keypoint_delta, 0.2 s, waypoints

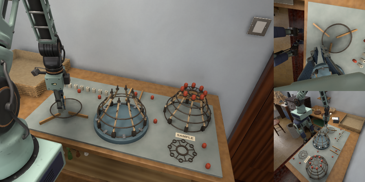R -289 575 659, 0 100 -1, -16 1 99, 14. Base. Camera 686, 5 57 82, 100 -8 0

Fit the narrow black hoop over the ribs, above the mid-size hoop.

R497523513498501503498500503 B500500500
